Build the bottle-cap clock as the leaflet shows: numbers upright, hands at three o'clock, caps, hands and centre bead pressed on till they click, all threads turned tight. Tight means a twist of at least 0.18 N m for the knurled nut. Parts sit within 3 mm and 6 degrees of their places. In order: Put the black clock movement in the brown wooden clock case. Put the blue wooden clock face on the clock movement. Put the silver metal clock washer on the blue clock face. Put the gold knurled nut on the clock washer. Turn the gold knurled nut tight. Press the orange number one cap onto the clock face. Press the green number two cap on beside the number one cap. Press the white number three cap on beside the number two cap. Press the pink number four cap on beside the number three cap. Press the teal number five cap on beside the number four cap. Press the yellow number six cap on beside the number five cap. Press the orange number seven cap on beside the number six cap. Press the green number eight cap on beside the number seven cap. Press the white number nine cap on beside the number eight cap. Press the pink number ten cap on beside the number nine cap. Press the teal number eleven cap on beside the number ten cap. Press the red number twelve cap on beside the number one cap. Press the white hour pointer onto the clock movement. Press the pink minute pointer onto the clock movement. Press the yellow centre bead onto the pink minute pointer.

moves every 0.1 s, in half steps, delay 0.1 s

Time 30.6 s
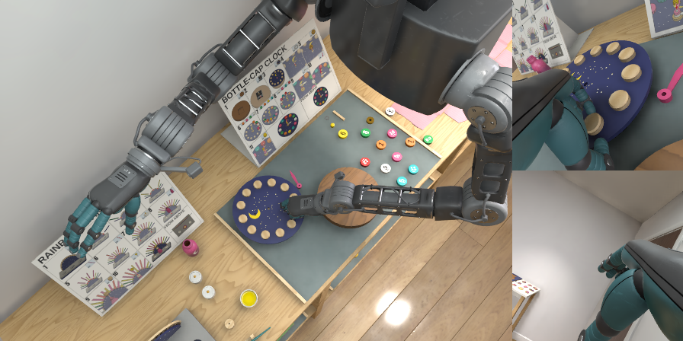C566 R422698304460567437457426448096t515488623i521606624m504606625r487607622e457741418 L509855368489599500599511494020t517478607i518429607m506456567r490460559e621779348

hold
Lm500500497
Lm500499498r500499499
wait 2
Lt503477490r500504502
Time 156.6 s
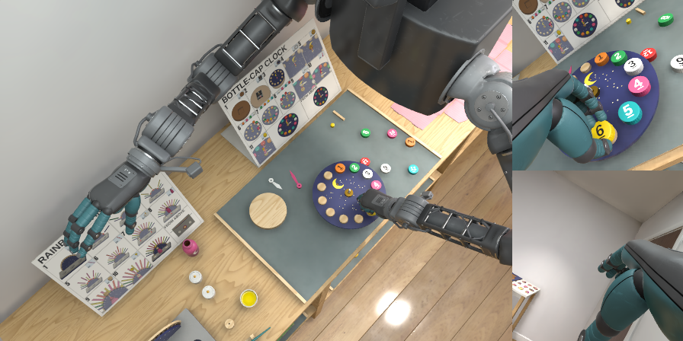C566 R422698304460567437457426448096t515488623i521606624m504606625r487607622e457742418 L564843365500600499574500433023t516474624i524435625m505435625r490458556e637739305

L498502502
L498506502500504500500
L498510500
L498510498
L500512500t502471489r500499500
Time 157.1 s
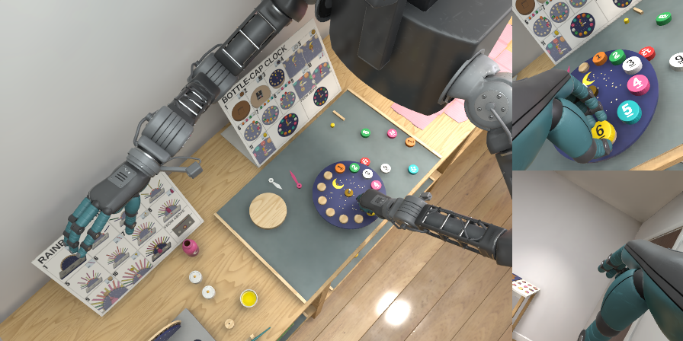C566 R422698304460567437457426448096t515488623i521606624m504606625r487607622e457741418 L564845365500600499573500431023t516474624i524435625m505435625r490458556e635740305

L500512502
L500512500
L500510500
L500512500
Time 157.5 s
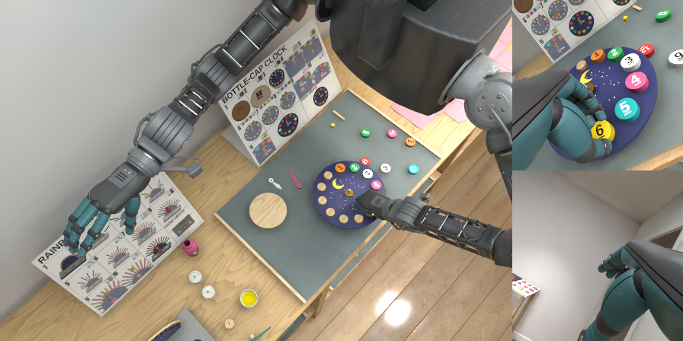C566 R422698304460567437457426448096t515488623i521606624m504606625r487607622e457741418 L564846365499600499573500431023t515473624i524435625m505435625r490457556e635741305

L500516500
hold
hold
L500510500
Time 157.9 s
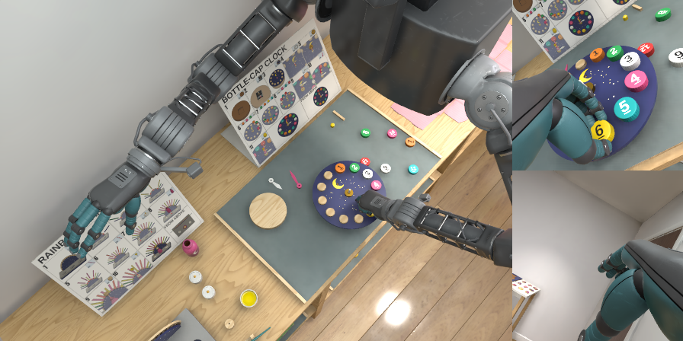C566 R422698304460567437457426448096t515488623i521606624m504606625r487607622e457742418 L564847365499600499573500431023t515474624i524436624m505436624r490457556e635741305

L500506500
L500502500
L502498498
hold
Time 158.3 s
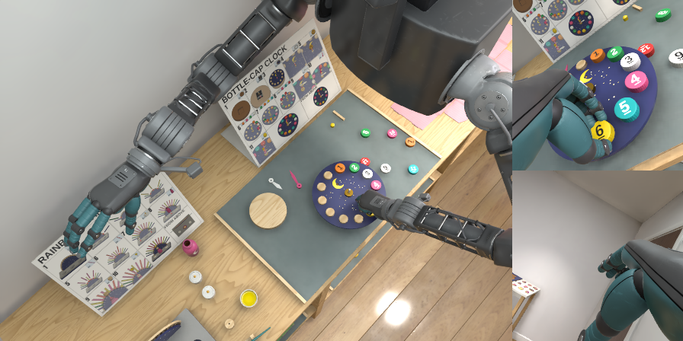C566 R422698304460567437457426448096t515488623i521606624m504606625r487607622e457742418 L564846365500600499573500431023t515474624i524436625m505436625r490457556e635741305

L500500500
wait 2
L500498500t501485496i499507498m500507497
L502494500t500499500i500500501m500501500
L504480508t500502500i500498500m500498500
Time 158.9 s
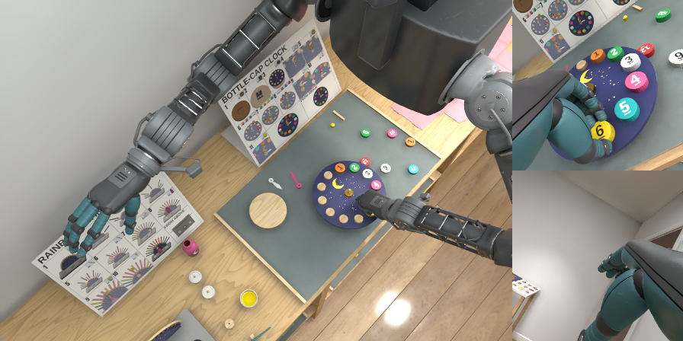C566 R422698304460567437457426448096t515488623i521606624m504606625r487607622e457741418 L564846365499600499573500431025t515475624i524435625m505435625r490457556e635741305

L513468521500498500500t500504500i500496500m500496500
L533472550500494500500t500509500i500489500m500490500r500501502
L548484577500492500500i500490500m501490500r500502506
L555496593500492500500t500505500r500503507e549524547
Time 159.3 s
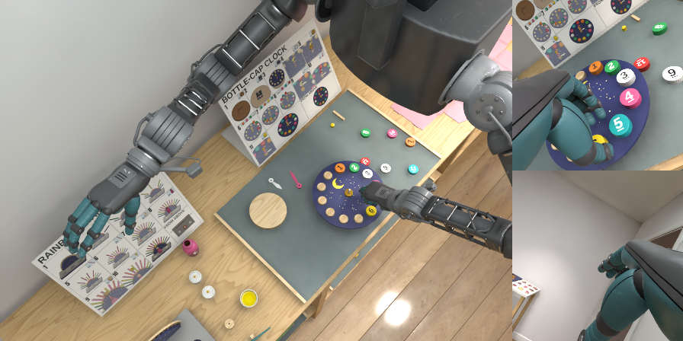C566 R422698304460567437457426448096t515488623i521606624m504606625r487607622e457741418 L570841375500600499575500434042t515482624i524425625m505426625r490458558e643741310

L555504593500490500500r500502506
L555508591500490500500i500499500r500501504
L557508593500492500500r500500503
L557508593500492502500
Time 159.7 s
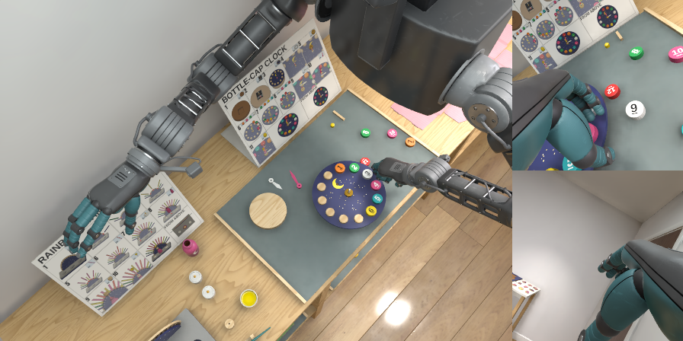C566 R422698304460567437457426448096t515488623i521606624m504606625r487607622e457741418 L583842394500600499579499439046t515484624i524423625m506423625r490460565e653747322

L557508595500490502500
L559510595498490500500
L557510593498492500500e532516570
L555512591500492500500e526514569
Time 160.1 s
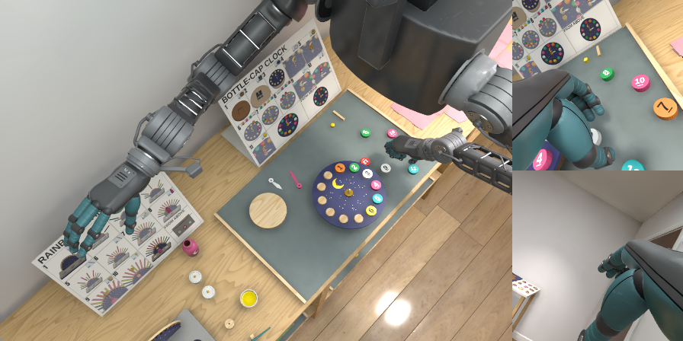C566 R422698304460567437457426448096t515488623i521606624m504606625r487607622e457741418 L595845413500600499583499444046t515484624i524423625m506423625r490460566e661751337

L551516585500492500500e522514567
L540522566500494500500
L524526539
L509518516500498500500
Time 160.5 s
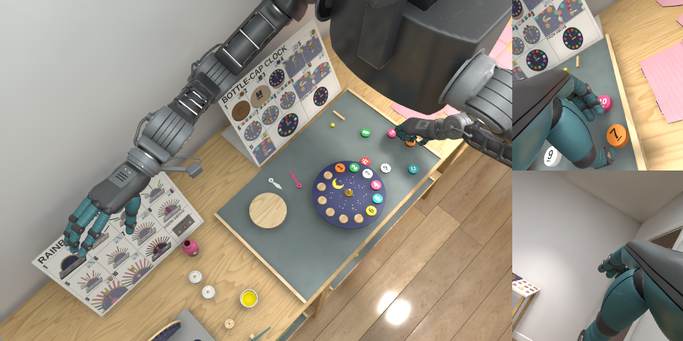C566 R422698304460567437457426448096t515488623i521606624m504606625r487607622e457741418 L604849427500600499585499448046t515484624i524423625m506423625r490460566e665754348

hold
hold
hold
L502514498t500495500i500504500m500504500
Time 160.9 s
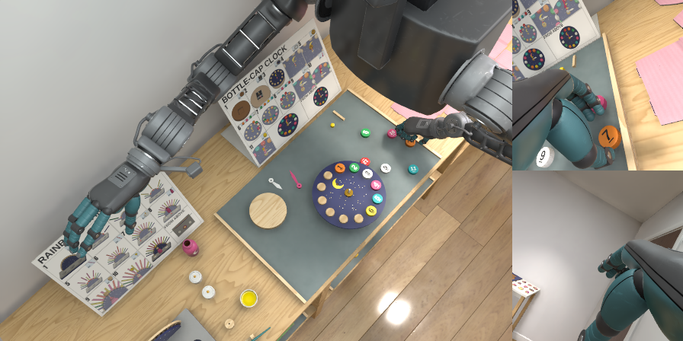C566 R422698304460567437457426448096t515488623i521606624m504606625r487607622e457741418 L604850428500600499586499449046t515484624i524423625m506423625r490460566e665754349

L502526500
L500528500i500504500m500504500
L498522500t500496500i500504500m500504500
L498514500i500504500m500504500
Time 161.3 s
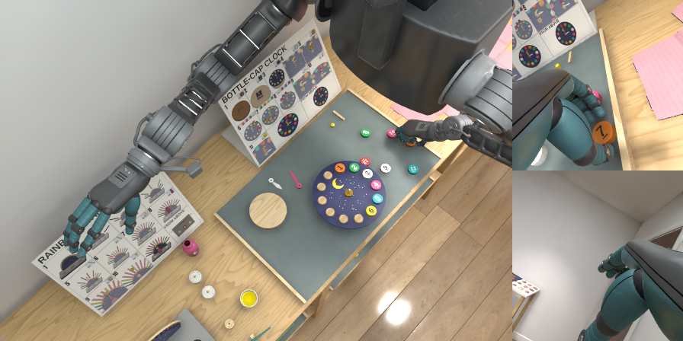C566 R422698304460567437457426448096t515488623i521606624m504606625r487607622e457741418 L604854428500600499586499449037t515479624i524427625m506428625r490460566e664755350

L500506500t500497500i500504500m500504500
Lt500497500i500504500m500504500
Lt500497500i500504500m500504500
Lt500496500i500504500m500504500
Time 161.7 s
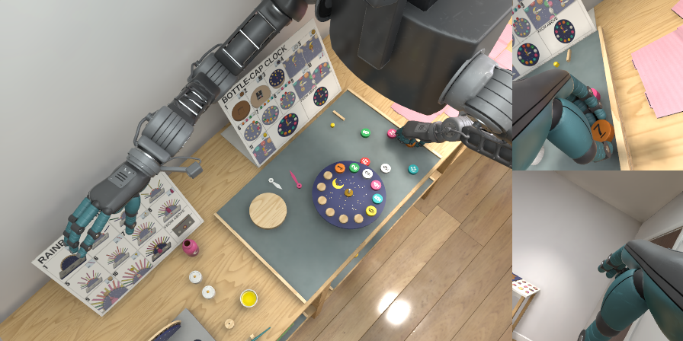C566 R422698304460567437457426448096t515488623i521606624m504606625r487607622e457741418 L604856428500600499586499449028t515476624i524433625m506433625r490460566e663756351

Lt499500500i500499500m500499500
Lt501489498i499504499m500504499r500500499
Lt502477493i498510497m500510496r500500497
Lt503470489i498515495m499515494
L500496498r500500497
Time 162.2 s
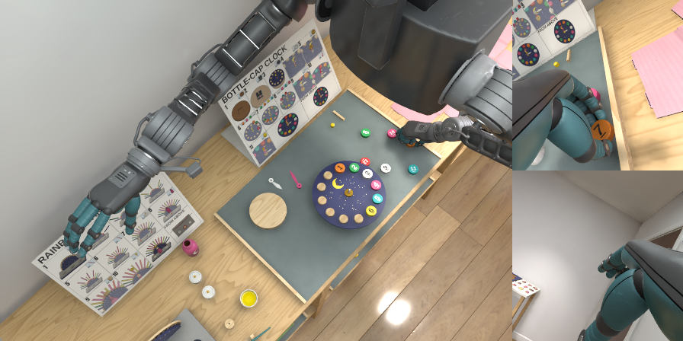C566 R422698304460567437457426448096t515488623i521606624m504606625r487607622e457741418 L604856428500600499586499449024t516473624i524434625m506433625r490460564e663756351

L496480494500502502500t502472490i498516495m499516494r500500497
L489462485500504500500
L470456458500510500500r500499497
L452460431500516500500
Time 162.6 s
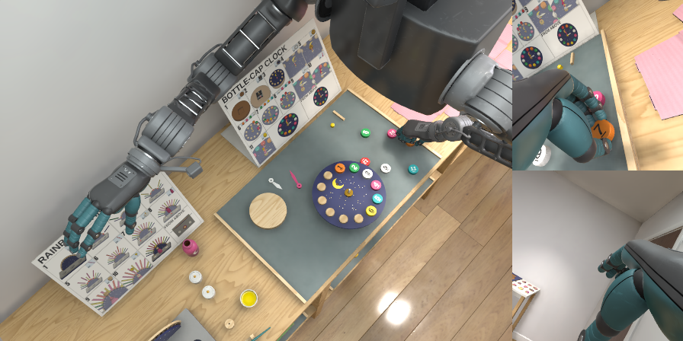C566 R422698304460567437457426448096t515488623i521606624m504606625r487607622e457741418 L603850426500600499585500447023t516473624i524435625m505435625r490460560e663754345

L439470413500520500500t502471489r500499497
L437478409500522500500e449490407
L437484409500522500500
L437486407500522500500r500499499
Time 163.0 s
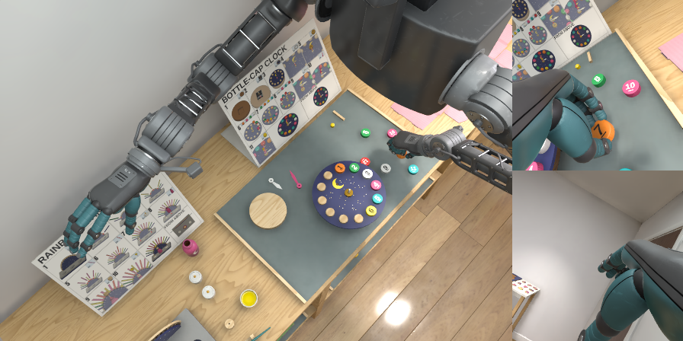C566 R422698304460567437457426448096t515488623i521606624m504606625r487607622e457741418 L590844408499600499576500435023t515473624i524435625m505435625r490459557e654751327

L437486409500522500500
L435484410500522500500
L437486409500522498500
L437484409502522498500
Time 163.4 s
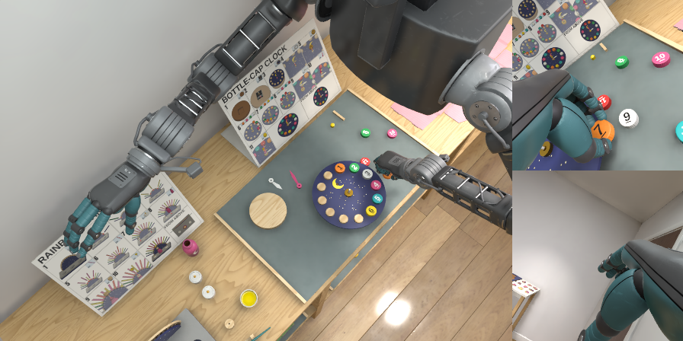C566 R422698304460567437457426448096t515488623i521606624m504606625r487607622e457741418 L576841389499600499565500424023t515473624i524435625m505435625r490458556e641745311

L435486408502520500500
L435488408500520500500
L439496411500520498500e403446441
L441502419500520498500
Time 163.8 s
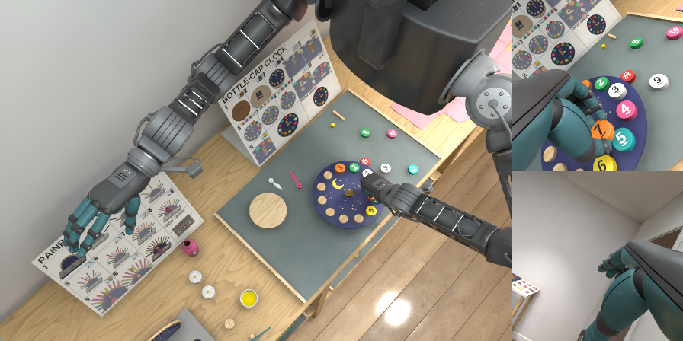C566 R422698304460567437457426448096t515488623i521606624m504606625r487607622e457741418 L562838371498600499552500415023t515473624i524435625m505435625r490458556e623735298

L454518436500514500500e424470472
L474532465500508500500e462504496
L491528490e488516505
hold
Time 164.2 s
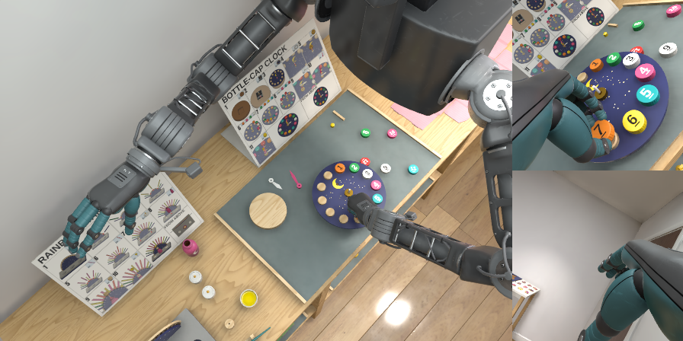C566 R422698304460567437457426448096t515488623i521606624m504606625r487607622e457741418 L554842360499600499544500410023t515473624i524435625m505435625r490458556e613733295

hold
hold
hold
L500504498500506500500
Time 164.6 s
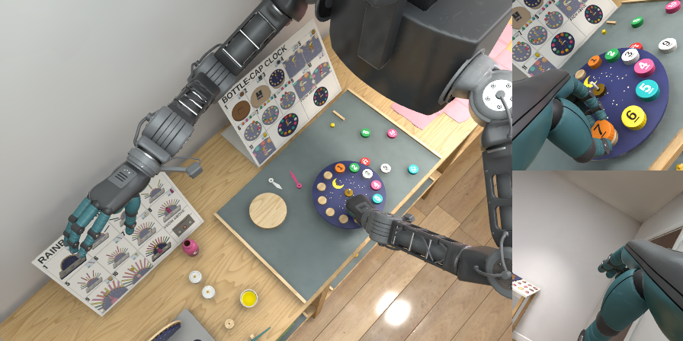C566 R422698304460567437457426448096t515488623i521606624m504606625r487607622e457741418 L554843360499600499544500410023t515473624i524435625m505435625r490458556e613733296

L500508498500512500500e494508502
L500512498500510500500e500512504
L500512500e504514506
L500512500e502512506
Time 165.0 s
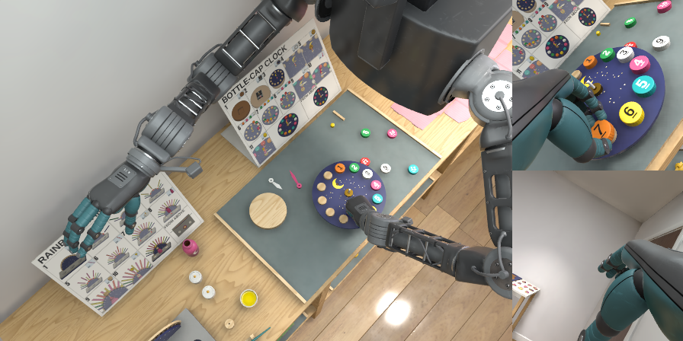C566 R422698304460567437457426448096t515488623i521606624m504606625r487607622e457742418 L554845360499600499539500408023t515473624i524435625m505435625r490458556e612735296

L500512500
L500512500
L500512500
L500512500
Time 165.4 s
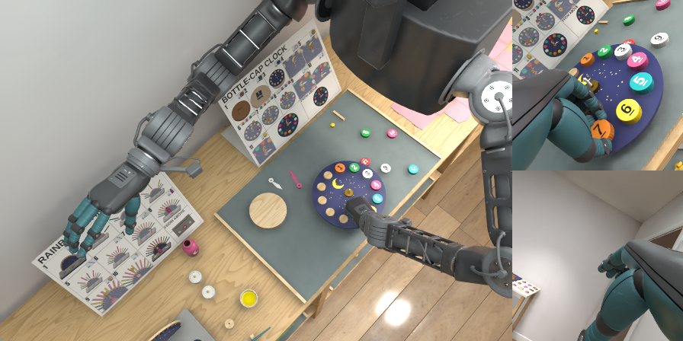C566 R422698304460567437457426448096t515488623i521606624m504606625r487607622e457741418 L554846360499600500539500408023t515473624i524435625m505435625r490458556e612736297

L500514500
Lt501471489r500499499
hold
L500508500
L500504500
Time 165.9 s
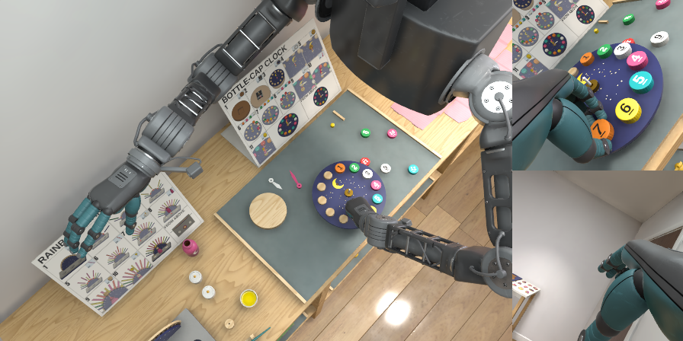C566 R422698304460567437457426448096t515488623i521606624m504606625r487607622e457741418 L554847360499600500539500408023t515473624i524435625m505435625r490457556e612737297

L500500500
L500498500
L500498500
hold
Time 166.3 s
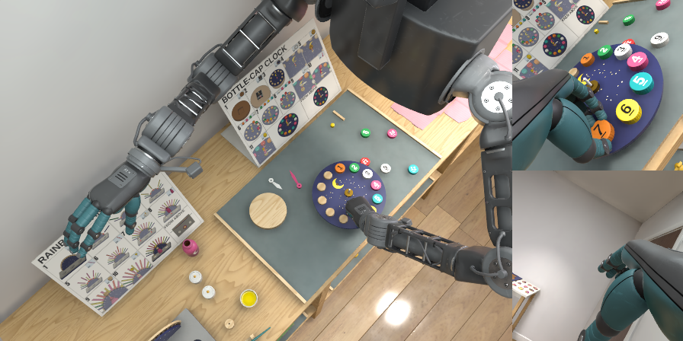C566 R422698304460567437457426448096t515488623i521606624m504606625r487607622e457741418 L554846360499600499539500408023t515473624i524435625m505435625r490457556e612737297

hold
L500498500t500482495i498509498m501509497
L500494500t500497500i500502500m500502500
L500476500t500502500i500498500m500498500
L500458504t500503500i500496500m499497500
L506454532500498500500t500507499i500492499m500492499r500501502
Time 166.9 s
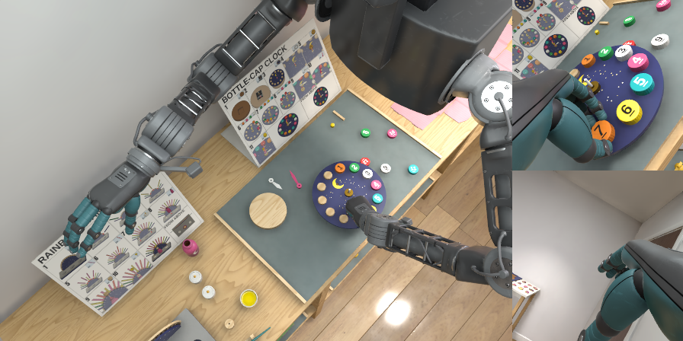C566 R422698304460567437457426448096t515488623i521606624m504606625r487607622e457741418 L554843360499600499539500408027t515475624i524433625m505433626r490457556e614734296

L512466565500494500500t500509500i500490500m500490500r500501505
L515486595500490500500i500493500m501492500r500501505
L516502605500488500500r500501505
L516510611500488500500t500501500m501499500r500501505
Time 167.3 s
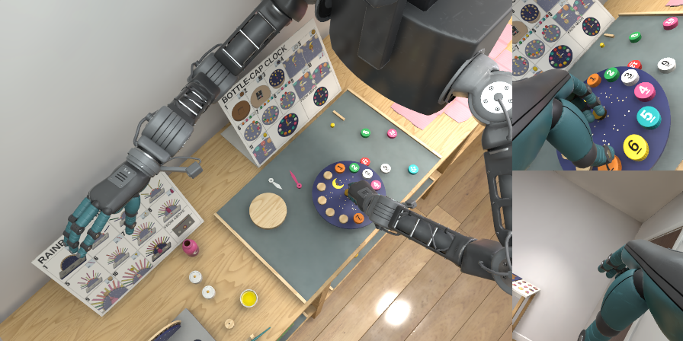C566 R422698304460567437457426448096t515488623i521606624m504606625r487607622e457741418 L557838374499600499544500410045t515484624i524423625m505423625r490458560e618742300

L516510611500488500500r500501504
L516510611500488500500r500501503
L516510609500488502500
L516510609500490502500
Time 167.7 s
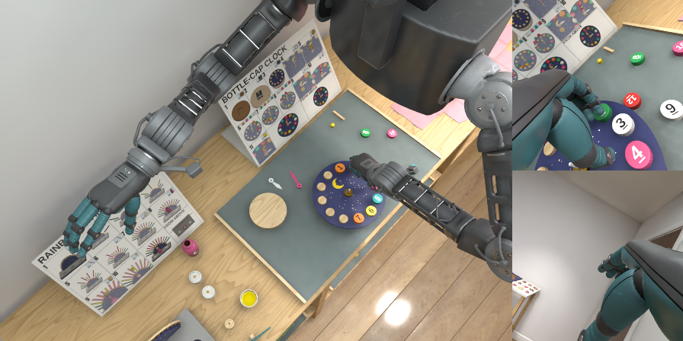C566 R422698304460567437457426448096t515488623i521606624m504606625r487607622e457741418 L561840397500600499551499414046t515484624i524423625m506423625r490459565e623758313

L518510609500490502500
L516510609500488500500
L518512611500488500500
L518512609500488502500e513548591
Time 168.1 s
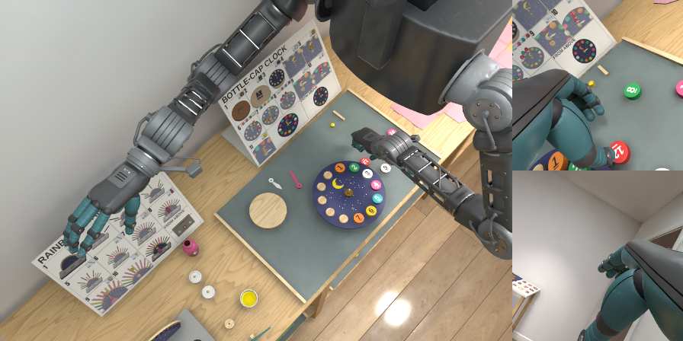C566 R422698304460567437457426448096t515488623i521606624m504606625r487607622e457741418 L564843420500600499558500419046t515484624i524423625m506423625r490460566e627771331

L516514601500490502500e509538586
L510526568500494500500
L506536530
L502528504
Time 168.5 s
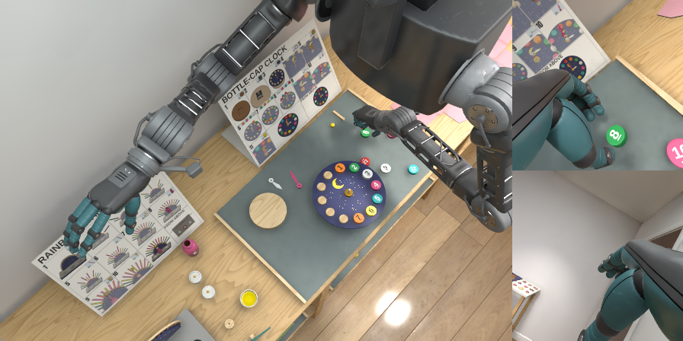C566 R422698304460567437457426448096t515488623i521606624m504606625r487607622e457741418 L568847438500600499563499422046t515484624i524423625m506423625r490460566e628777345

hold
hold
L500500500
L500502500t500495500i500505500m500505500
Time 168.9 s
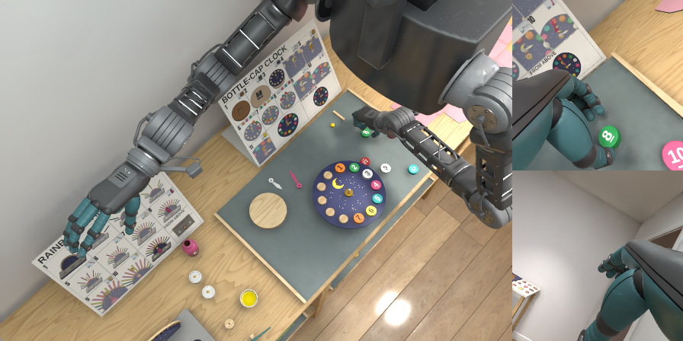C566 R422698304460567437457426448096t515488623i521606624m504606625r487607622e457741418 L568850438500600499563500422046t515484624i524423625m506423625r490460566e628777345

L500514500
L500526500m500505500
L500528500t500496500i500504500m500505500
L500520500i500504500m500505500
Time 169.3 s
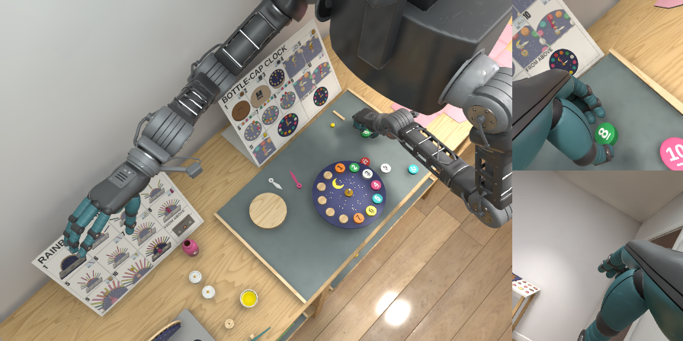C566 R422698304460567437457426448096t515488623i521606624m504606625r487607622e457741418 L568854438500600499563500422035t515479624i524429625m506429625r490460566e627777346

L500512500t500497500i500504500m500505500
Lt500496500i500504500m500505500
Li500504500m500505500
Lt500501500i500504500m501500500
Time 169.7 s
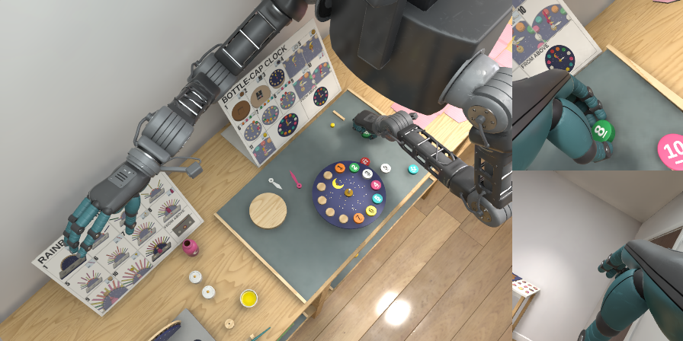C566 R422698304460567437457426448096t515488623i521606624m504606625r487607622e457741418 L568855438500600499563500422027t515476624i524434625m506434626r490460566e627777346

Lt500499500i499500500m500501499
Lt501487498i499504499m500506498r500500499
Lt502475493i499509497m499511496r500500497
Li499510497m499511496
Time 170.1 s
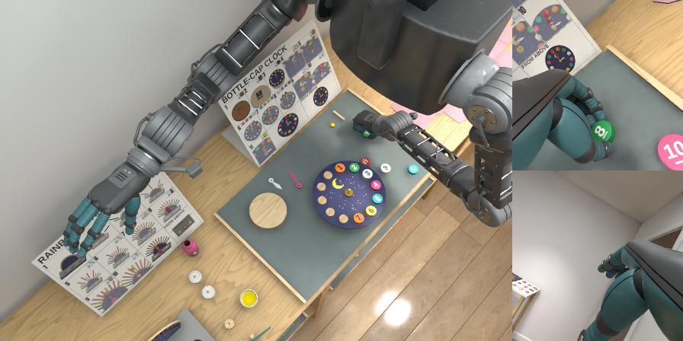C566 R422698304460567437457426448096t515488623i521606624m504606625r487607622e457741418 L568855438500600499563500422025t516475624i524434625m506435625r490460564e627777346

Li498511497m499512495r500500497
L500498500i498511497r500500497
L498478496
L495458484500502500500r500499497
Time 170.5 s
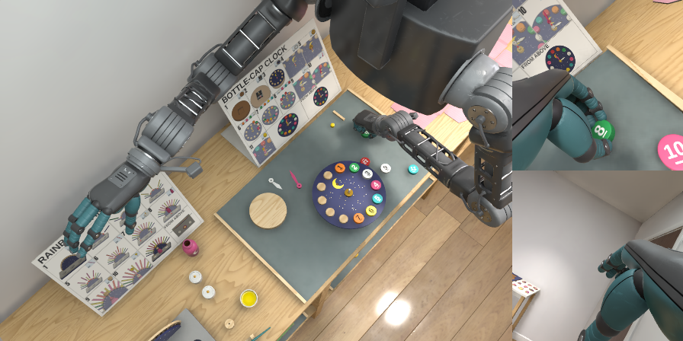C566 R422698304460567437457426448096t515488623i521606624m504606625r487607622e457741418 L568855438500600499563500422024t516474624i524435625m506435625r490460561e627777346

L487450453500506500500
L477452419500512500500
L470462400500516500500t501477493i498512496m500513495r500499497
L466472394500518500500t501474492i498514496m500514495
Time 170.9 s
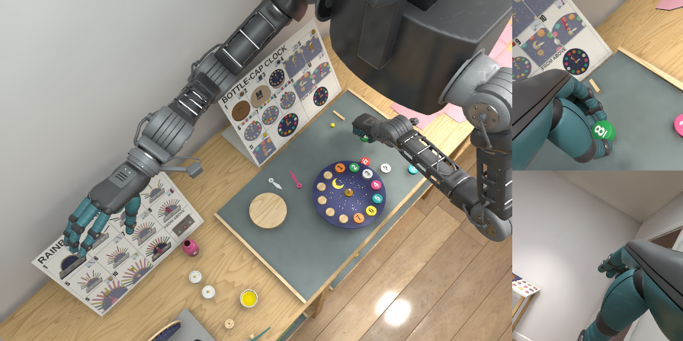C566 R422698304460567437457426448096t515488623i521606624m504606625r487607622e457741418 L564844426499600499558500419024t516474624i524435625m506435625r490459558e626774336

L468480394500518500500t502471490i498515495m500515494r500499498e457444404
L468482392500516500500t502470489i498515495m500516493r500499499e457436408
L468482390500516498500
L468482392500518498500t503470489
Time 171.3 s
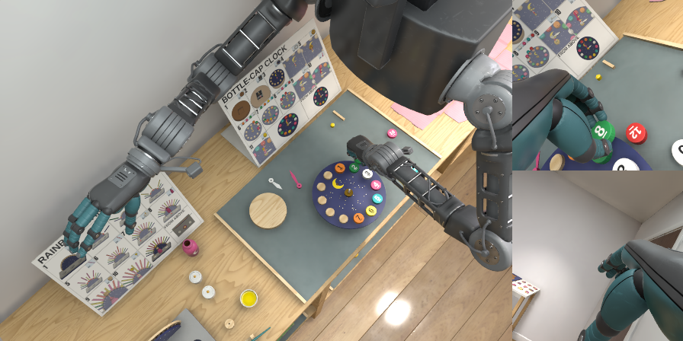C566 R422698304460567437457426448096t515488623i521606624m504606625r487607622e457741418 L556839401499600500546500411023t515474624i524435625m506435625r490457556e616758312

L466482392500518500500t503473490i498513496m499515494
L466482392500516500500t503470489i498515495m499516493
L468482392500516498500
L468488392500518498500t502477493i498511497m500513495
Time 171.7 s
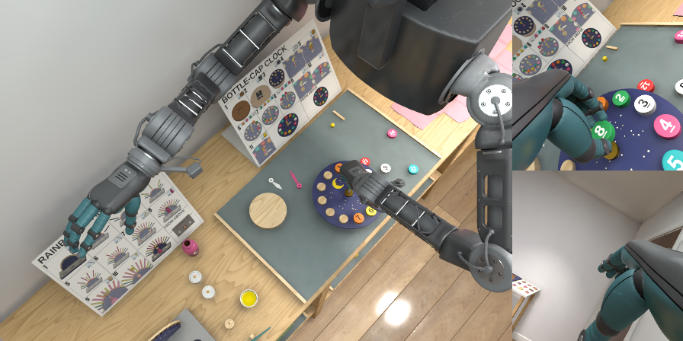C566 R422698304460567437457426448096t515488623i521606624m504606625r487607622e457741418 L549835379498600499535500406023t515474624i525436625m506435625r490457556e608741299

L468504398500518498500t502476492i497512496
L471524410500514500500t502477493i497511497
L481540443502510500500t502479494i498511497m499512495
L493544476
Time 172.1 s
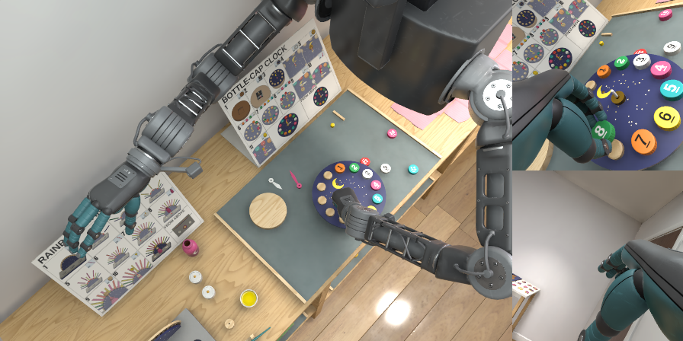C566 R422698304460567437457426448096t515488623i521606624m504606625r487607622e457741418 L543838361498600499526500403024t515474624i524435625m506435626r490457556e604734296

L500530496t502478493
L500512500498500500500
hold
hold
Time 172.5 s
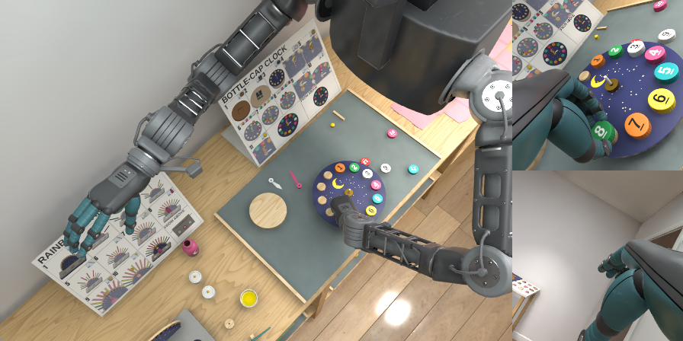C566 R422698304460567437457426448096t515488623i521606624m504606625r487607622e457741418 L542843360499600500524500403024t515474624i524435625m506435626r490457556e602738297

hold
L500504500500498500500
L500508500500496500500
L500510502500496500500
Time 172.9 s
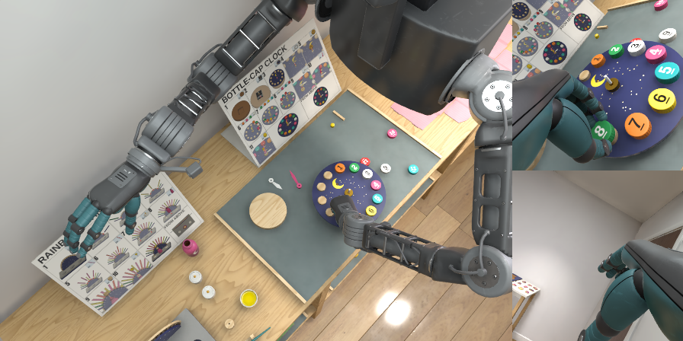C566 R422698304460567437457426448096t515488623i521606624m504606625r487607622e457741418 L542844360499600499526500403024t515474624i524435625m506435626r490457556e602738297

L500510502
L500512500
L500512500
L500512500
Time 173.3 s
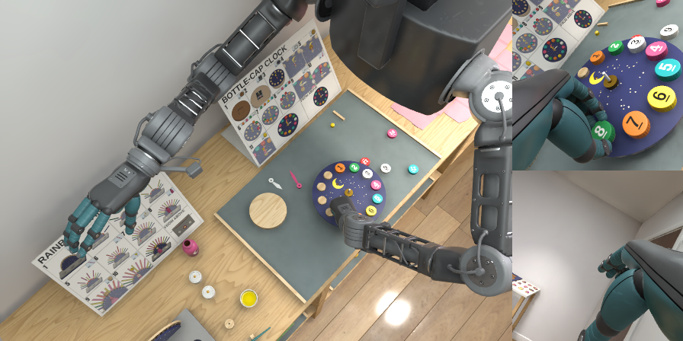C566 R422698304460567437457426448096t515488623i521606624m504606625r487607622e457741418 L542846360499600500527500404024t515474624i524435625m506435626r490457556e602739298

L500510500
L500512500t503475492i498512496m500513495
L502514500t503472490i498514495m500514494
Lt503469489i497515495m500515494
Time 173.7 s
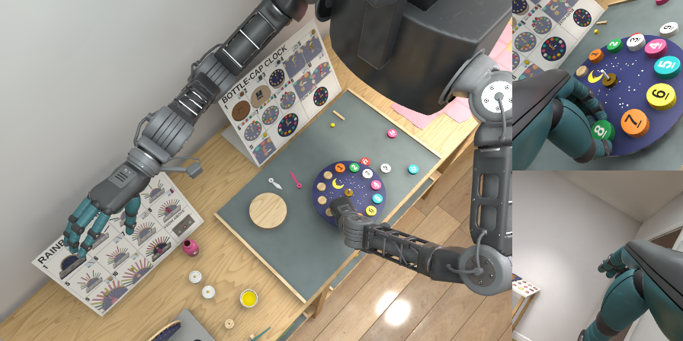C566 R422698304460567437457426448096t515488623i521606624m504606625r487607622e457741418 L542847360499600500526500404024t515475624i524436625m506436625r490457556e602740298

hold
L502506500
L502502500
L502500500
L500498500
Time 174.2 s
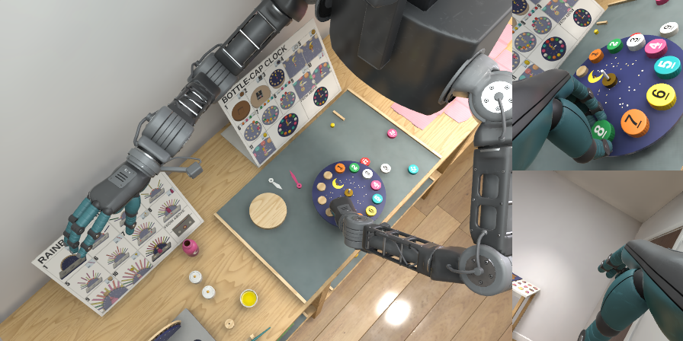C566 R422698304460567437457426448096t515488623i521606624m504606625r487607622e457741418 L542846360499600499527500404024t515474624i523435625m506436625r490457556e602740298

L500498500
hold
Lt502476492i499511496m500512495
Lt502478494m500511496
Lt502483496i499508498m500508497
L500498500t500494499i499503500m499503499
L502494500t500501500i499499500m500499500
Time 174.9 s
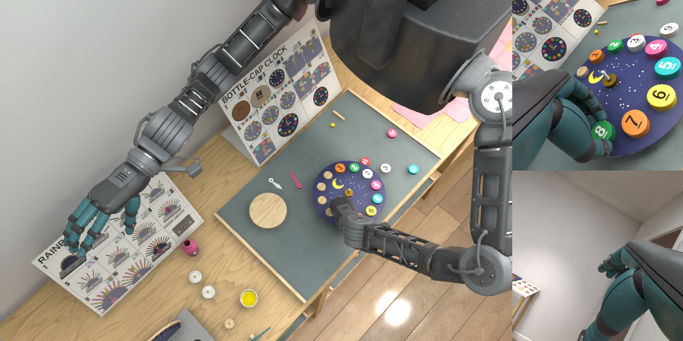C566 R422698304460567437457426448096t515488623i521606624m504606625r487607622e457741418 L542846360499600499527500404024t515475625i524435625m507435626r490457556e602740298

L502474500t500503500i499497500m500497500
L506454506500504500500t500504500i500495500m500495500
L526446531500516500500t500509500i500489500m500488500r500502504
L547454559500528500500t500507500r500501505e495478490
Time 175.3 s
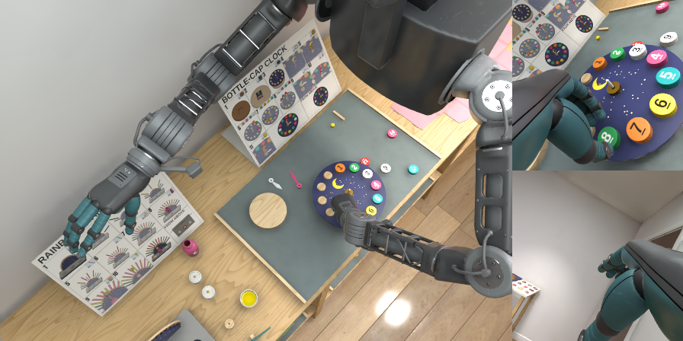C566 R422698304460567437457426448096t515488623i521606624m504606625r487607622e457741418 L543840361498600499524500403033t515479625i523431626m506431626r490457556e604737297

L563476579500536500500r500501505
L569500584500540500500t500501500m500499500r500501506
L573514588500542498500r500501505e477540519
L571518588500544498500t500499500r500501504e482552527
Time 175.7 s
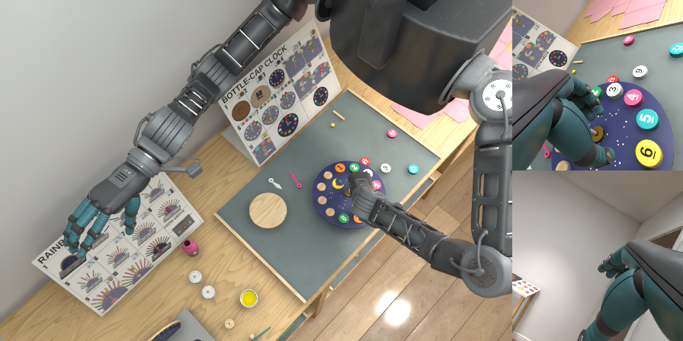C566 R422698304460567437457426448096t515488623i521606624m504606625r487607622e457741418 L557836377498600499498499400047t515484625i523423625m506423626r490459563e602736296

L571520588500544500500e474554532
L571522588502542500500e466552534
L569526584502540500500e479564545
L562534577500538500500e483566551
